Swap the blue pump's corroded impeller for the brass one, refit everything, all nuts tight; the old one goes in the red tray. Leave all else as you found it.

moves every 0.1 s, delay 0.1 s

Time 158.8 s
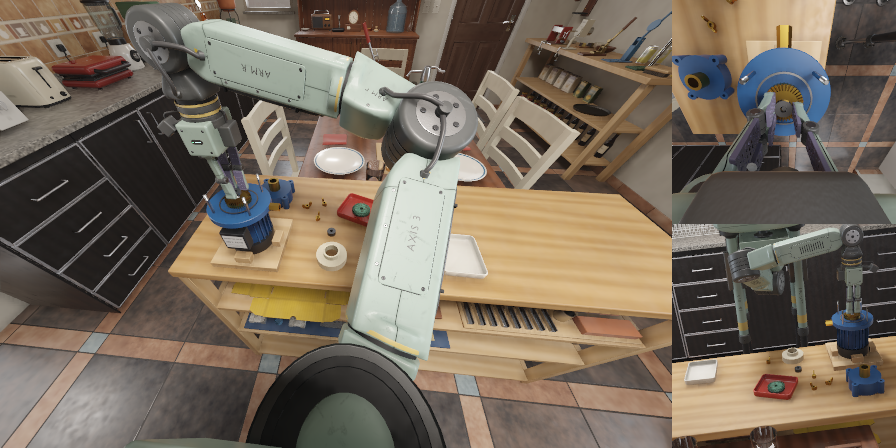C547 R443570348500600500489500401021e526530322 E505547

hold
R500503500
R500506500
R500506500
R500503500500500500513
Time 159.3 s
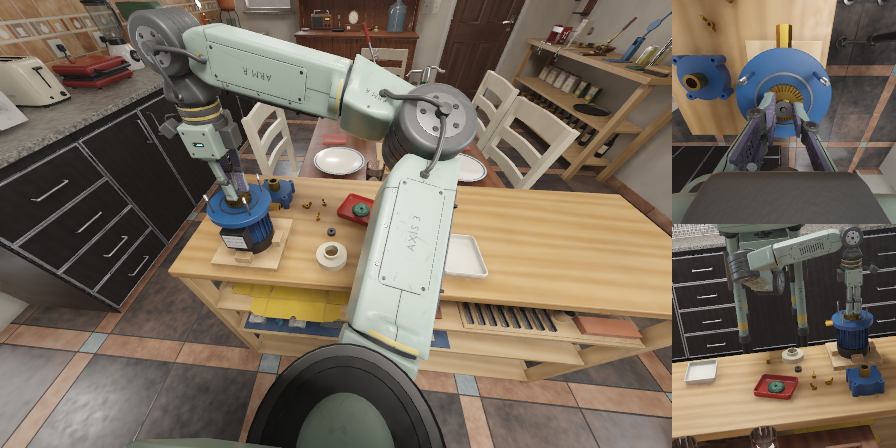C547 R442572348500600500489500401021e527531322 E505547

hold
hold
hold
hold
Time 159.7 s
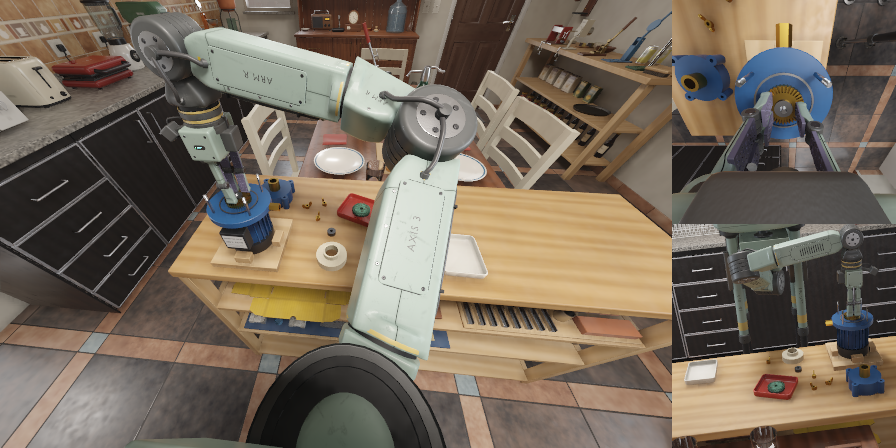C547 R442572348500600500489500401034e527531322 E505547

hold
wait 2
R500489500
R501476500
R502466500500499500500
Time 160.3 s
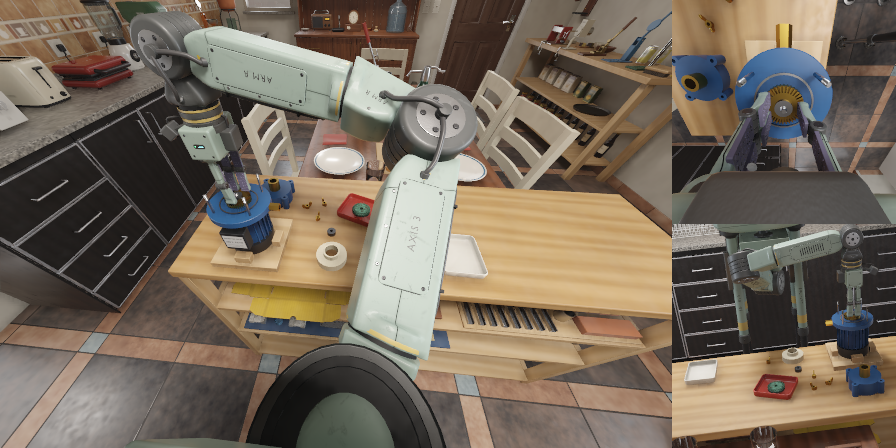C547 R443570348500600500489500401034e526531322 E505547

R507465501500496500500
R526477505500487500500
R546494508500476500500
R556509510500470500500
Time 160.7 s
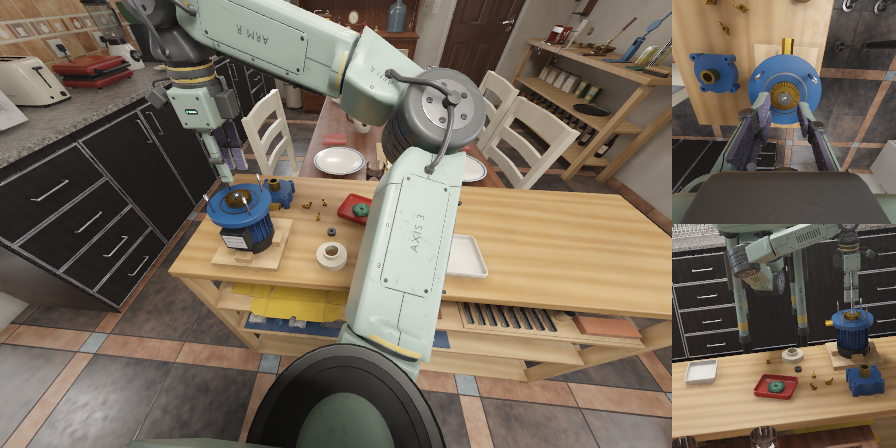C547 R450557349500600500502500400034e532529319 E505547

R557518510500467499500
R550530509500467499500e542523487
R544540508499467499500e540516481
R539546506499468499500e536519482
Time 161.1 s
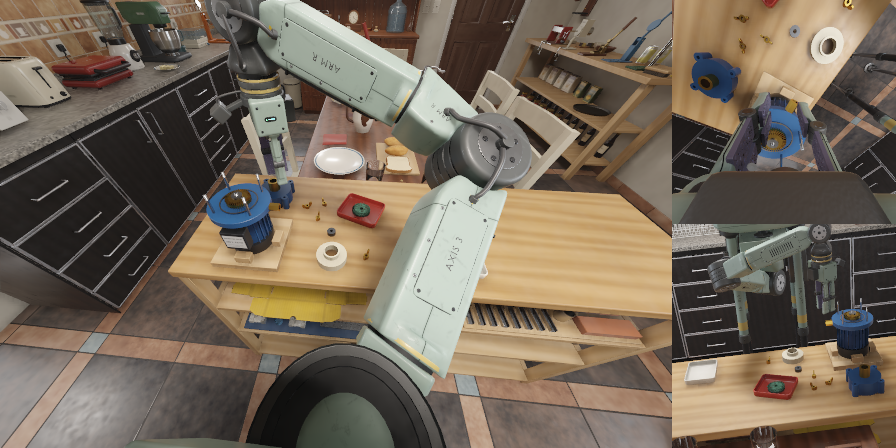C547 R470565352500600501543501410034e546538316 E505547

R536549506500468500500e533518481
R535551506500468500500e531521481
R534550505500469500500e527517480
R526545504500476500500e521516484
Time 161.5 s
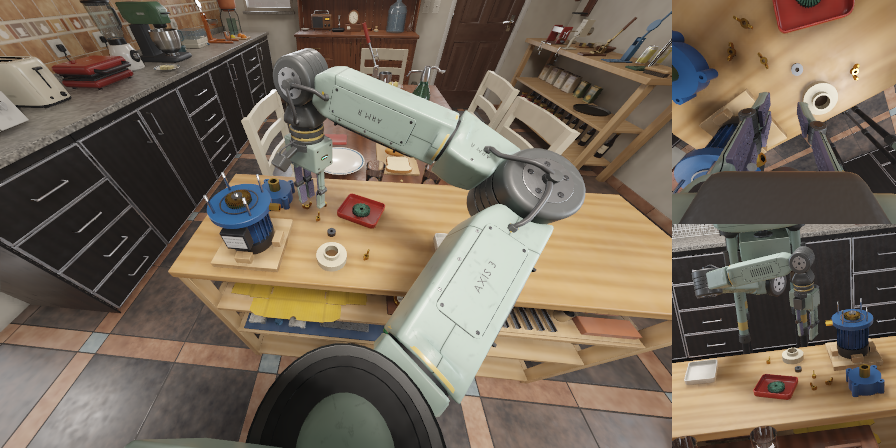C547 R488588355500600500582500443034e563548306 E505547

R518539503500483500500
R510531501500490500500
R504522501
R501509500
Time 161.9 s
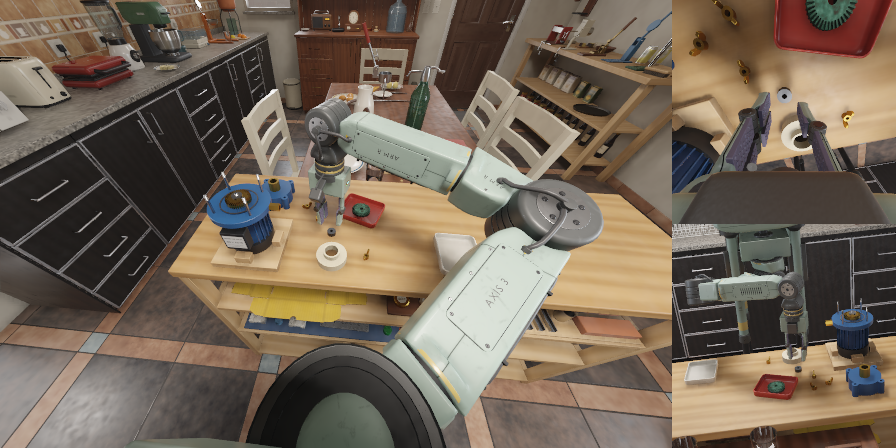C547 R495603356500600500593500463034e567555303 E505547

R500502500
hold
hold
R500507500
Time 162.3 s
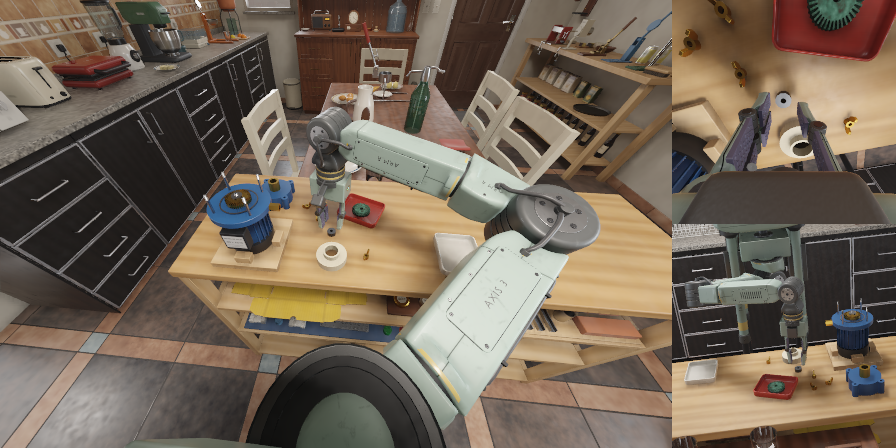C547 R495605356500600500593500462034e567555303 E505547

R500515500
R500518500
R500516500
R500512500
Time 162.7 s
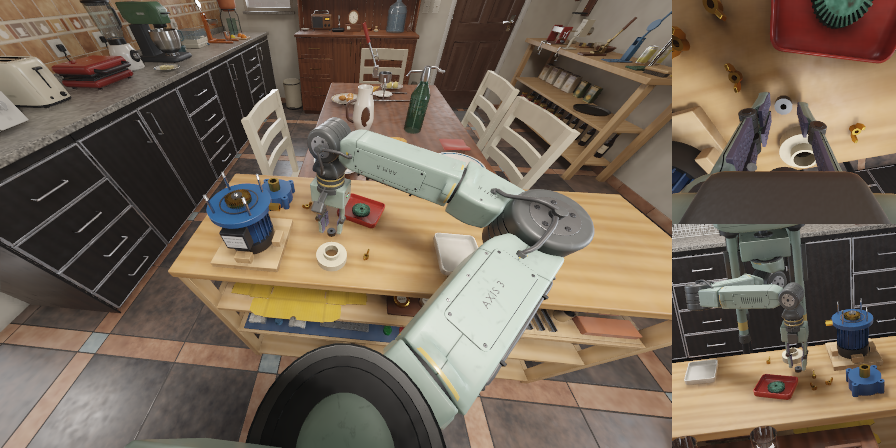C547 R495611356500600500593500462034e568558303 E505547

R500508499
hold
R500501500
hold
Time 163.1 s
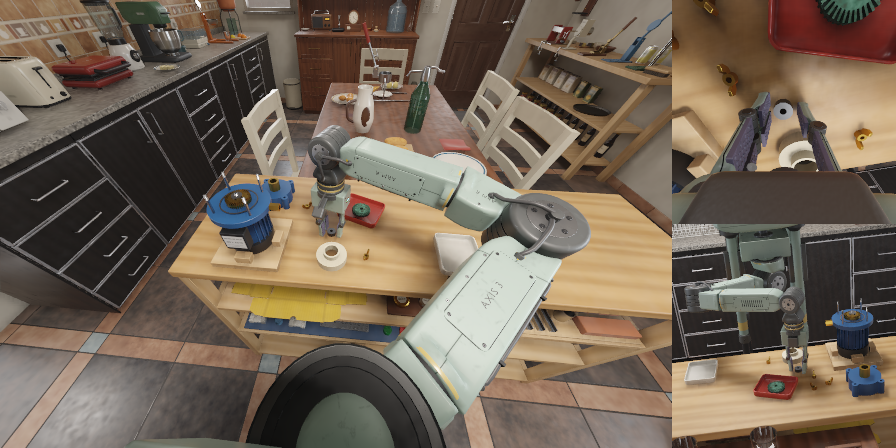C547 R495613356500600500593500462034e568559303 E505547

R500500500500500500466
hold
hold
hold
hold
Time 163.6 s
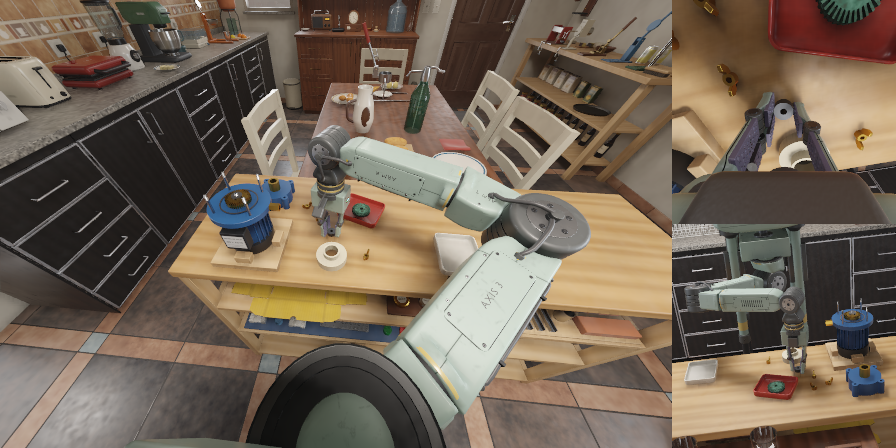C547 R495613356500600500593500462023e568559303 E505547

hold
hold
hold
hold
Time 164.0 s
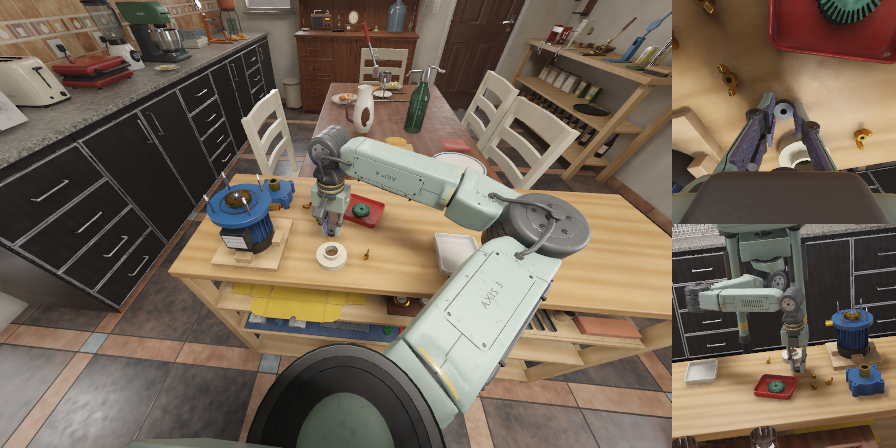C547 R495613356500600500593500462022e568559303 E505547

hold
R500489500
R498476500500499500500
R492463499500494500500
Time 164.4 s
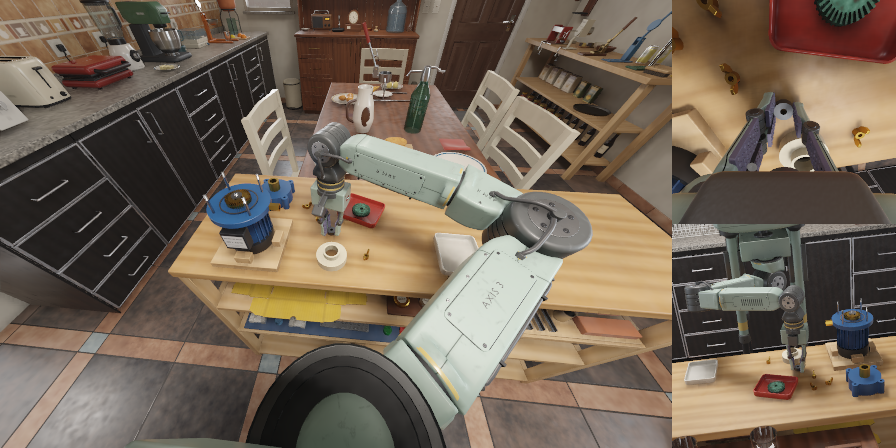C547 R495609356500600500593500463022e567557303 E505547

R485456498500487500500
R477451497500480500500
R471448495500474500500
R469449495500472499500
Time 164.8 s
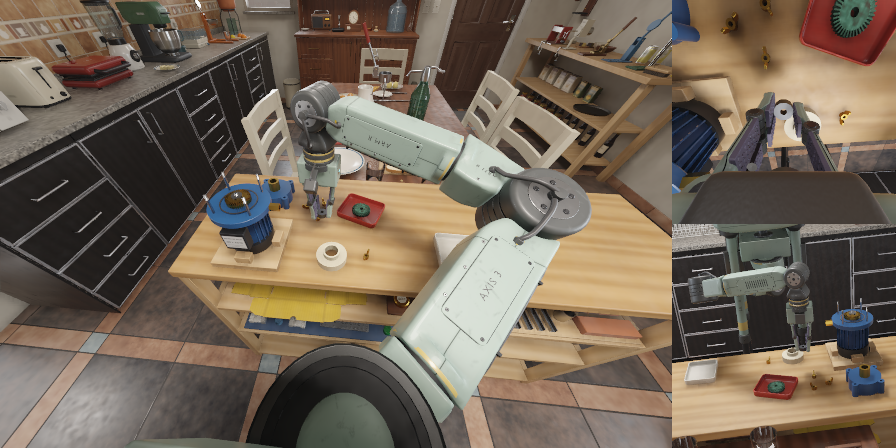C547 R486588355500600501599500489022e560548308 E505547

R468450495500472500500
R467450495500473500500
R465451494500472500500
R458458493500471500500
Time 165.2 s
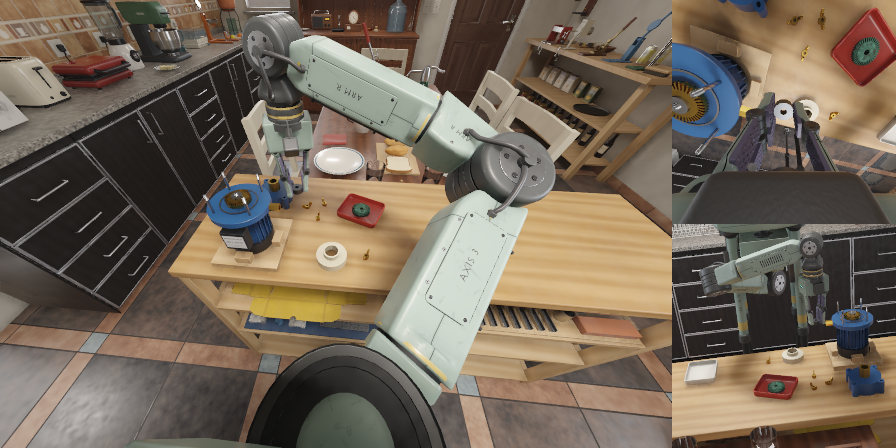C547 R472567352500600500596500529022e547540316 E505547

R451468492500470500500
R445478492500471500500
R445488491500473500500
R457507493500479500500
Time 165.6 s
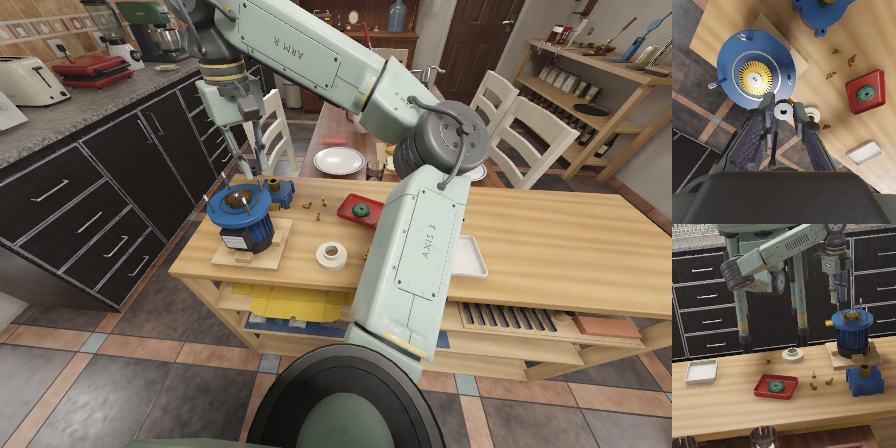C547 R453557350500600500578500562022e532536322 E505547

R473523495500487501500
R487527498500494501500
R496521500e504507502
R500511500e504503500
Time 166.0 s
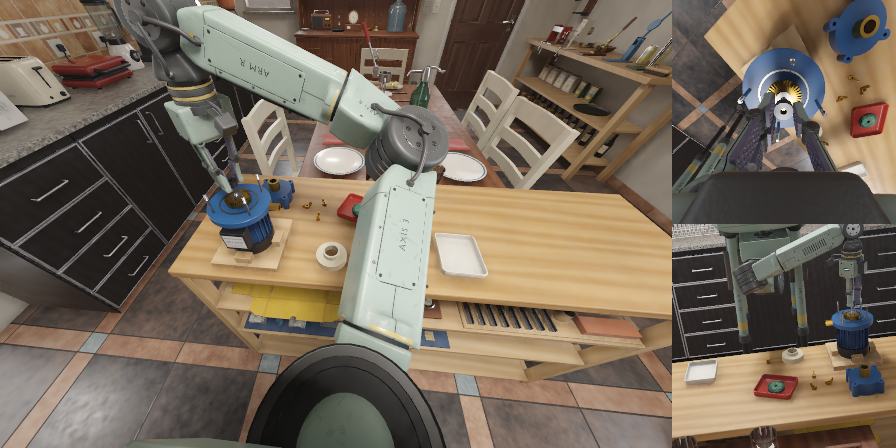C547 R442566348500600500566500575022e523539328 E505547

R501503500
hold
hold
R500503500
R500506500
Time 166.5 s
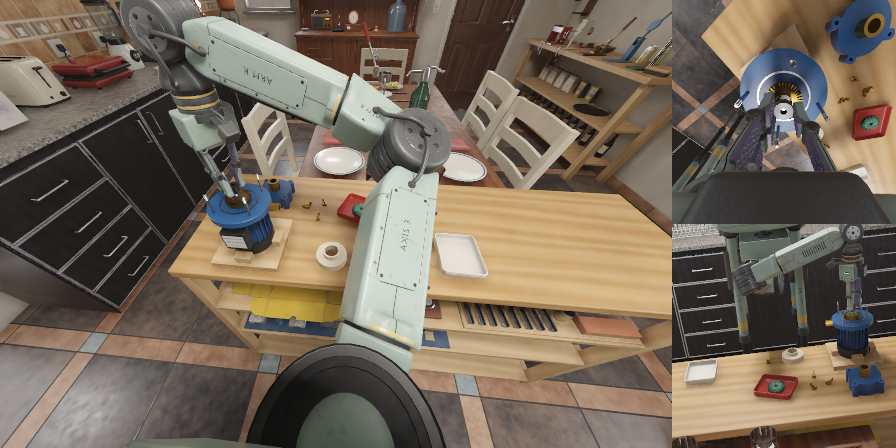C547 R443567348500600500566500575022e524540328 E505547

R500507500
R500506500
R500504500500499500500
hold
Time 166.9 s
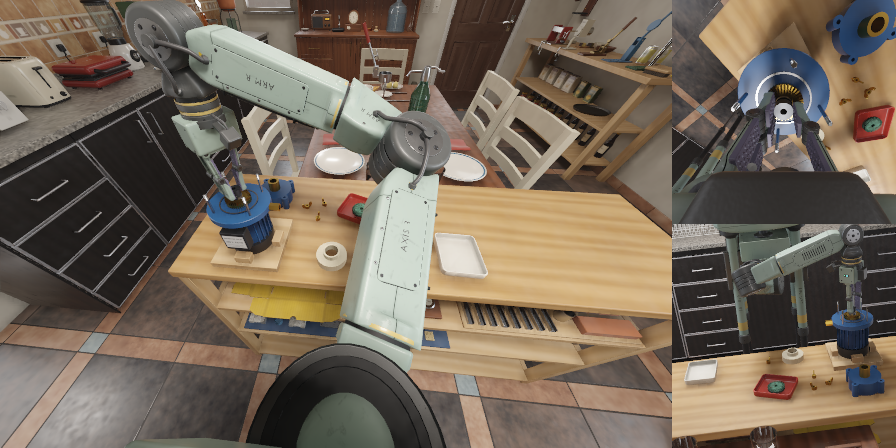C547 R443569348500600500566500575022e524541328 E505547

R500501500500500500500
hold
R500501500500504500500
R500501500500524500500
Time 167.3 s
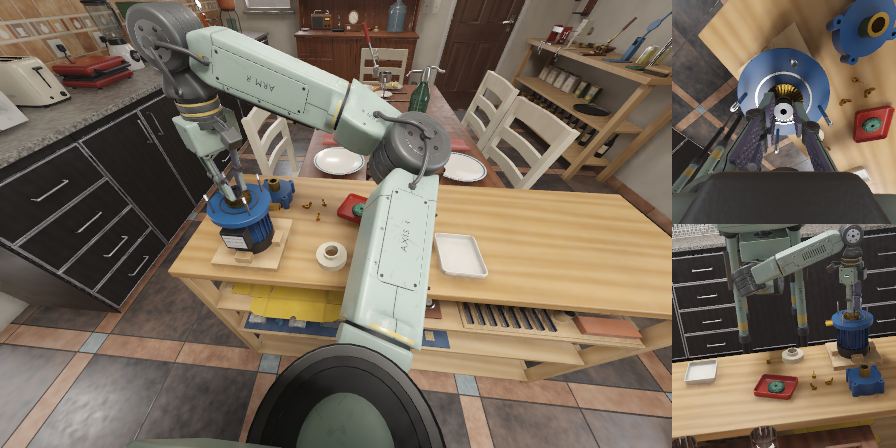C547 R443569348500600500568500574022e524541328 E505547

R500501500500546500500
R500501500500557500500
R500501500500560500500
R500501500500559500500e502486492
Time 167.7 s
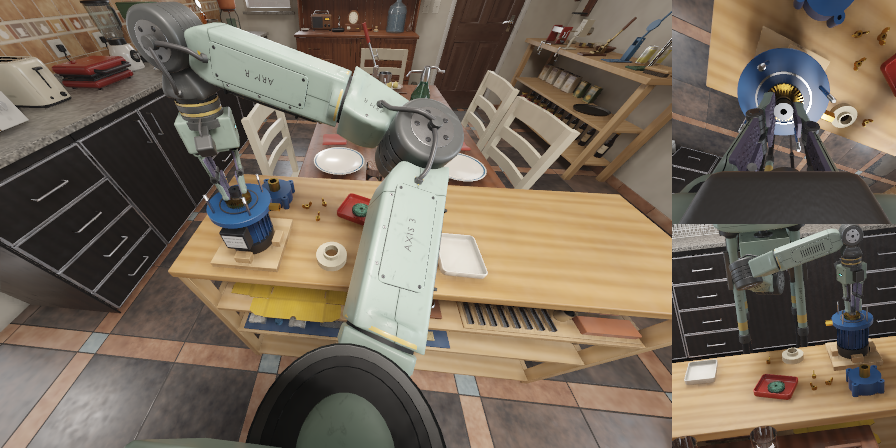C547 R443569348500600500600500508022e526534324 E505547

R500501500500560499500e501491495
R500501500500560499500e500498499
R500501500500560500500e500498499
R500501500500560500500e499500500
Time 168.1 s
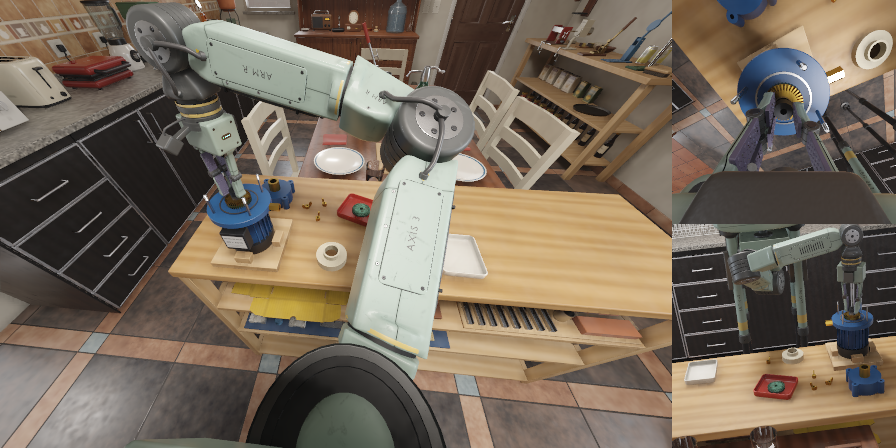C547 R443570348500600500571500430022e526532323 E505547

R500501500500560499500e499501501
R499501500500561499500e499499500
R499501500500560500500e499501501
R500501500500559500500e500499499
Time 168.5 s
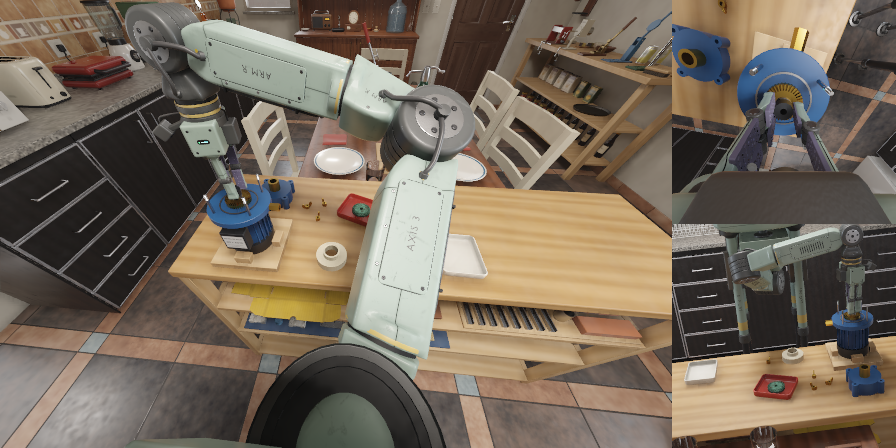C547 R443570348500600500491500400022e526532323 E505547

R500501500500559500500e500500500
R499501500500560500500e499504503
R499501500500559500500e499501501
R499501500500559500500e499501501
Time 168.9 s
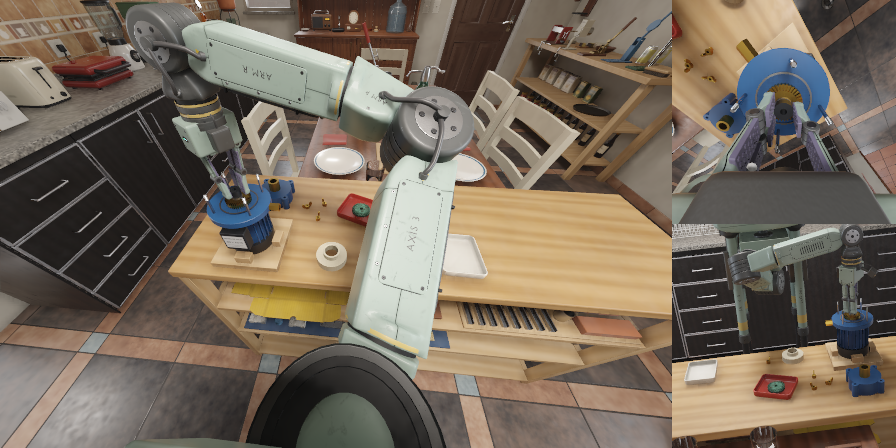C547 R442570348500600500419500442022e526532323 E505547

R500501500500559500500e500499500
R500501501500559500500e500500500
R500501501500559500500e499500500
R500501501500559500500e499498499
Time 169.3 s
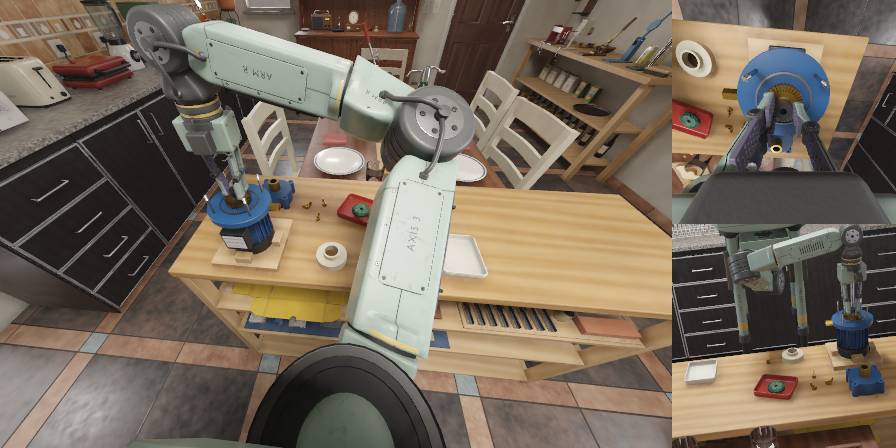C547 R442570348500600500403500524022e526532323 E505547

R500501501500559500500e499500501
R500501501500559500500e500498499
R500501501500555500500e499502501
R500501500500535500500
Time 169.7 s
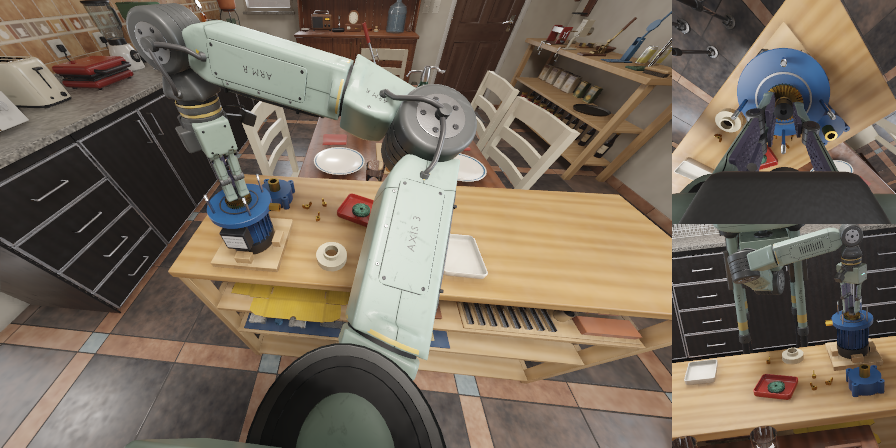C547 R442570348500600500454499589022e526531323 E505547

R500501500499514500500
hold
hold
R500500500500500500511
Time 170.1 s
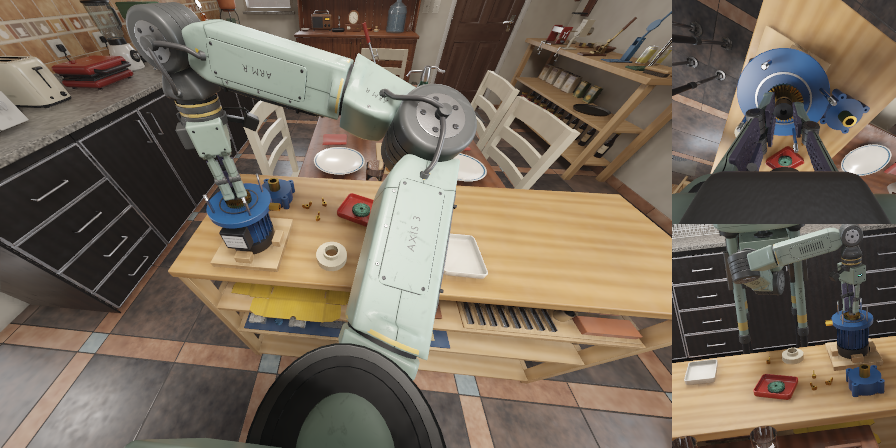C547 R442570348500600500465500594022e526531322 E505547

R500500500500496500500
R500500500500475500500
R499500500499454500500e496521513
R499500500499443500500
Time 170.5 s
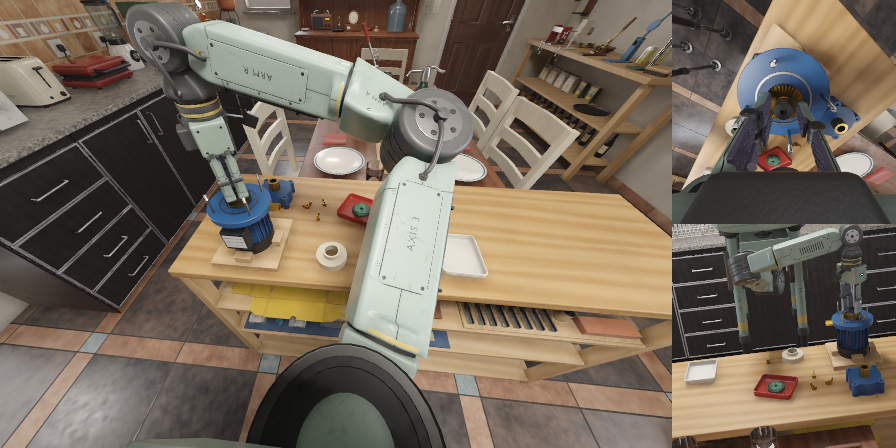C547 R442570348499600500436500577033e526535325 E505547

R500500500500441500500
R500500499501441500500e498507504
R500500499500441500500e499501501
R500500500500440500500e500498499
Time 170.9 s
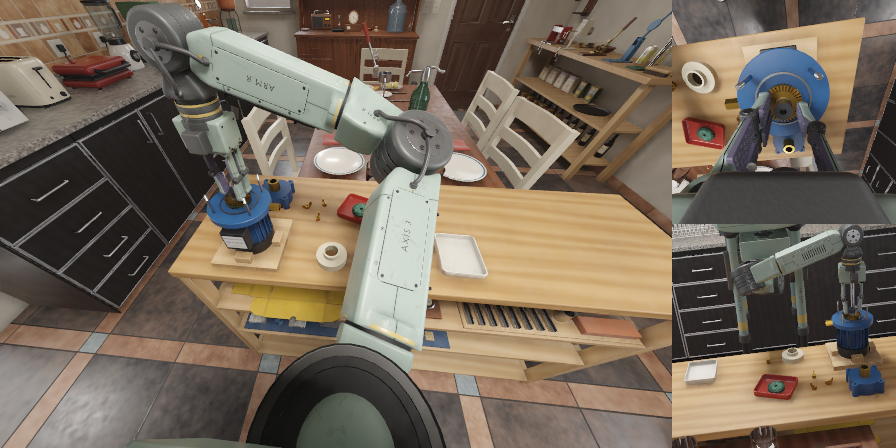C547 R442570348500600500400500501033e525540328 E505547

R500500500500441500500e499501500
R500500500500441500500e500500500
R500500500500441500500e501498499
R500500500500440500500e502499499
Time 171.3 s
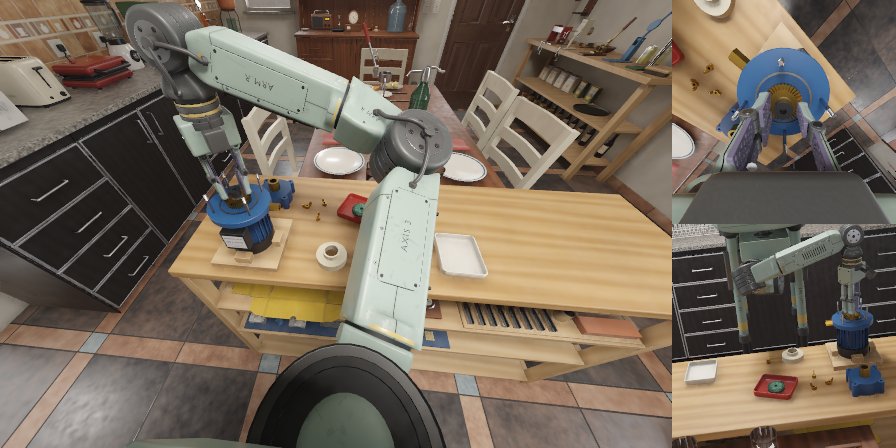C547 R442570348500600500426500432033e524540328 E505547

R501500500500440500500e501499499
R501500500500441500500e500502501
R500500500500441500500e500500500
R500500500500441500500e499502501
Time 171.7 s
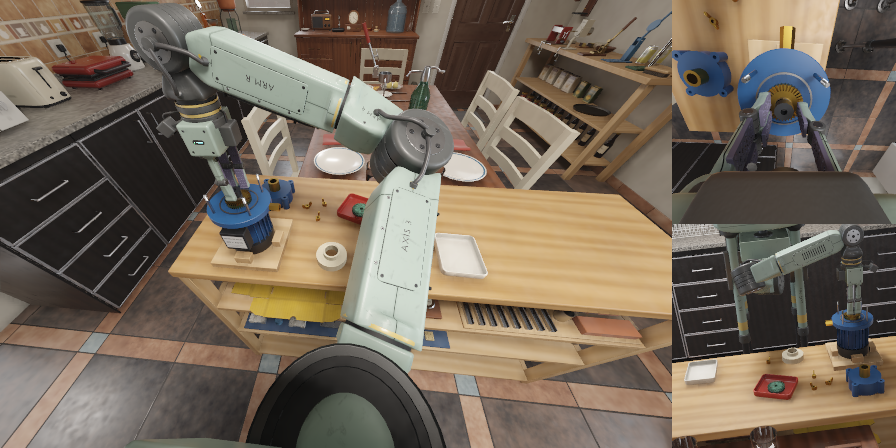C547 R443570348500600500516500401033e525540327 E505547

R500500500500442500500e501498499
R500500500499441500500e500502501
R500500500499440500500e500500500
R500500501500441500500e500501500
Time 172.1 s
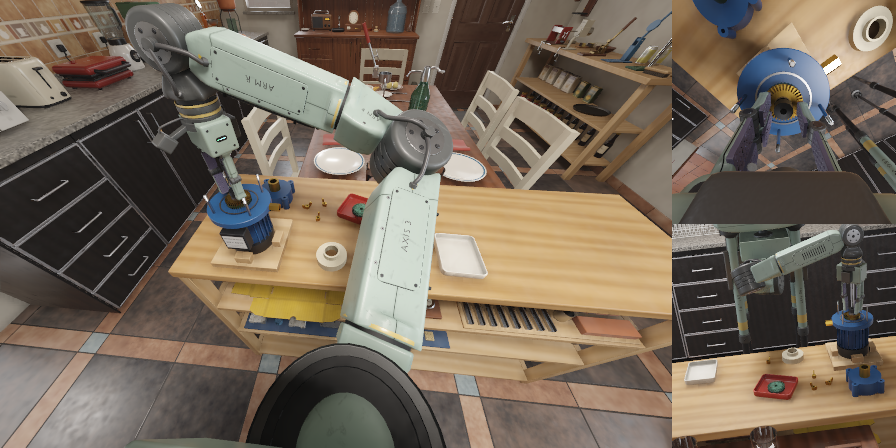C547 R443570348500600500585500447033e524540328 E505547

R500500501500440500500e501497498
R500500500500441500500e500502501
R500500500500442500500e500500500
R499500500500440500500e499502501
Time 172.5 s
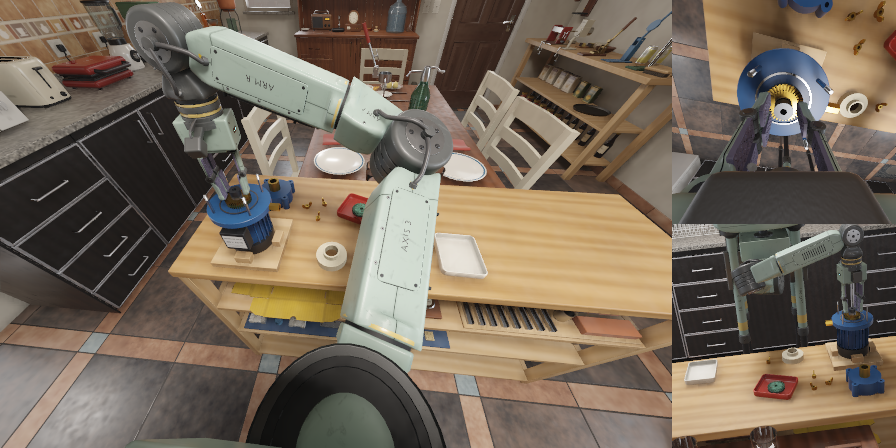C547 R443570348500600500595500530033e525540328 E505547

R500500500500444500467e500498499
R500500500500464500500
R500500500500487500500
Re500498499
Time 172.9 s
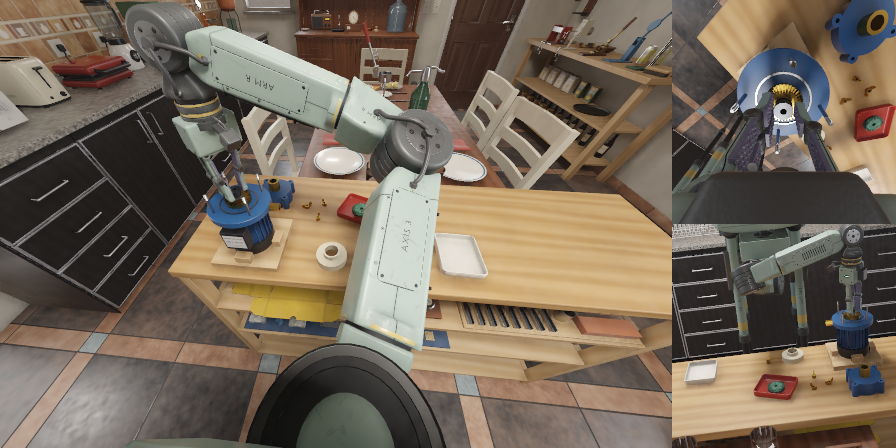C547 R443570348500600501566500575023e525540328 E505547

hold
hold
hold
hold
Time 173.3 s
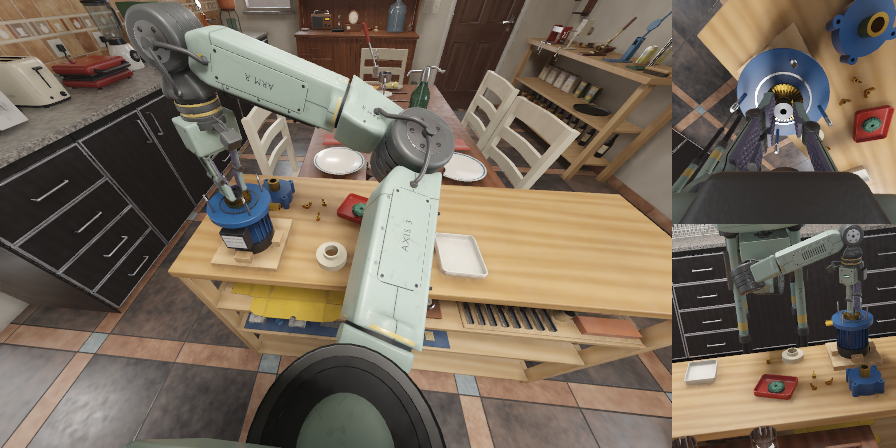C547 R443569348500600500566500575022e525539327 E505547

R500500500500503500500
R500500500500524500500
R500500500500546500500
R500500500500558500500
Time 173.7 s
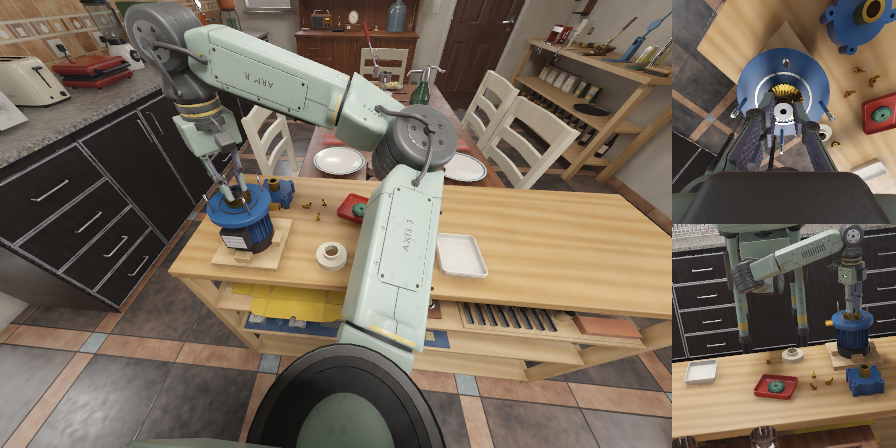C547 R443569348500600500582499557022e525538327 E505547

R500500500500558500500
R500500500500558500500e502489494
R500500500500559500500e500499500
R500500500500559500500e500499499
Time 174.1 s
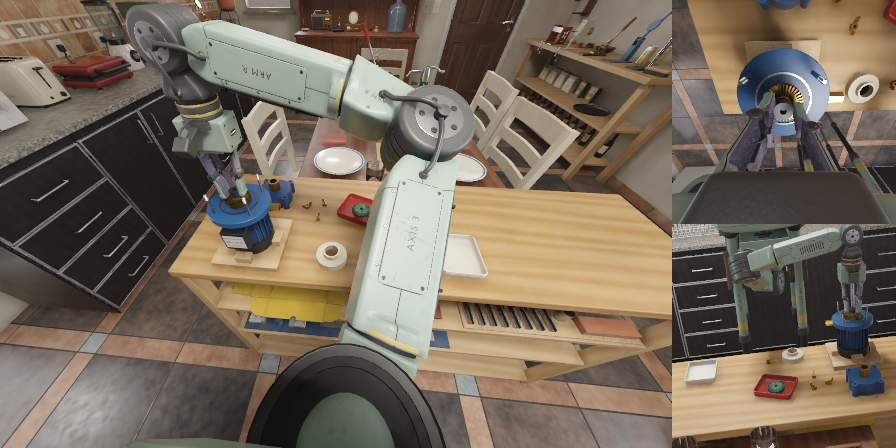C547 R443570348500600500594500466022e526532323 E505547

R499500500500560500500e500501500
R499500500500560500500e500498499
R499500500500560500500e500500500
R499500500500560500500e499504503
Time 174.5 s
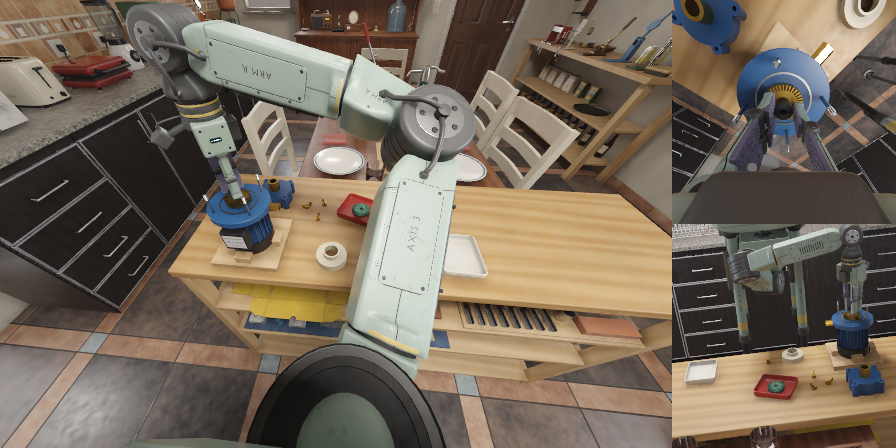C547 R443570348500600500535500406022e526531322 E505547

R499500500500560500500e499501501
R499500500500558499500e499500501
R499500501500560499500e499498499
R500500501500559500500e500500500
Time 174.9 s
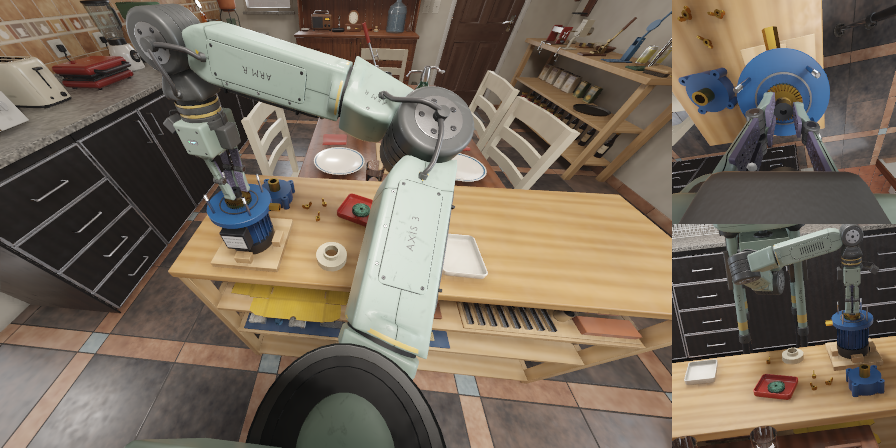C547 R443570348500600500451500413022e526532323 E505547

R500500501500559500500e500501500
R500500501500559500500e500498499
R500500500501559500500e500500500
R500500500501560500500e500502501
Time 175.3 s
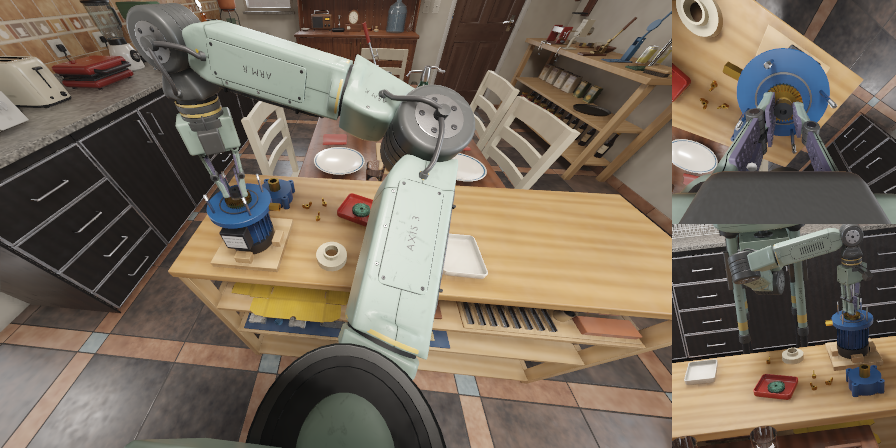C547 R442570348500600500402500480022e526532323 E505547

R500500501500561500500e499500501
R500500501500561499500e499501501
R500500501500559499500e499497499
R500500500500559500500e499500500
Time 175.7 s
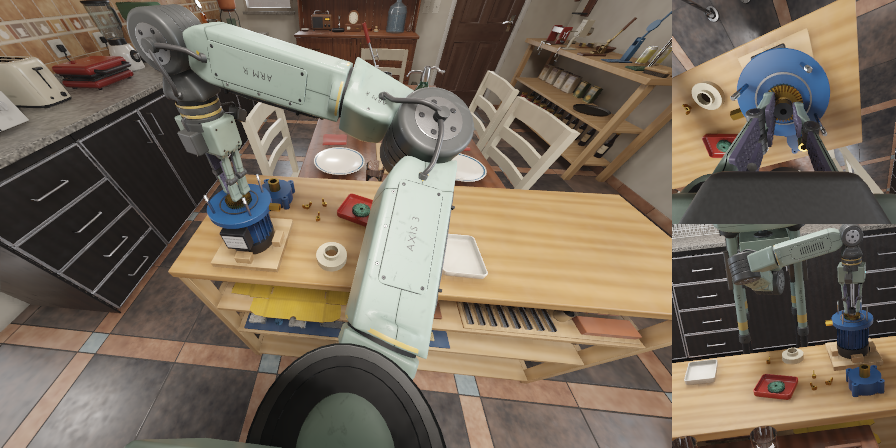C547 R442570348500600500422500563022e526532323 E505547

R500500500500555500500
R500500500500535500500e499494497
R500500500500514500500
hold
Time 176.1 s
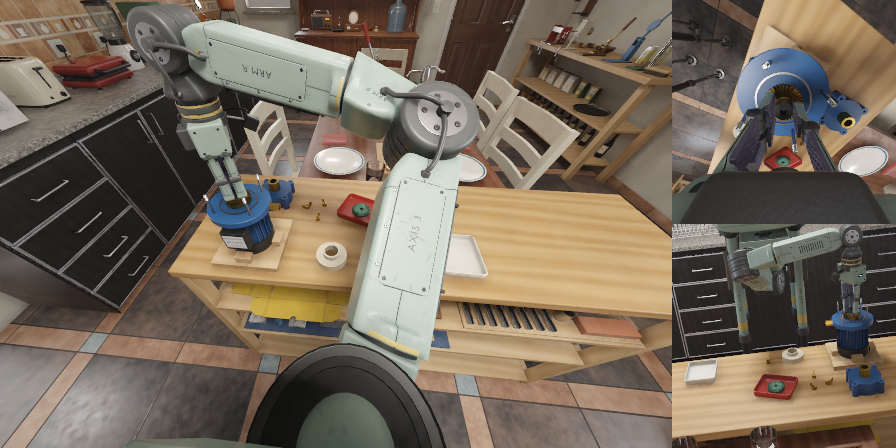C547 R442570348500600500465500594022e526530322 E505547

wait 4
R499500500
hold
hold
R499500500500500500511
hold
hold
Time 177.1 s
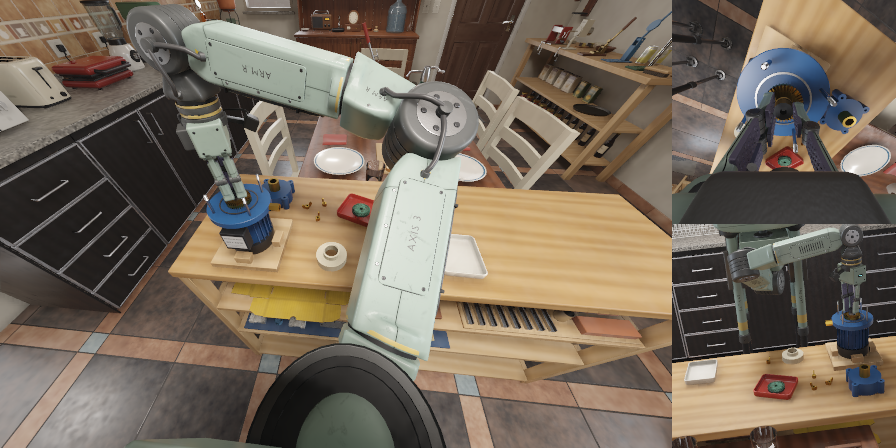C547 R442570348500600500465500594024e526530322 E505547

hold
hold
hold
R500500500500487500500
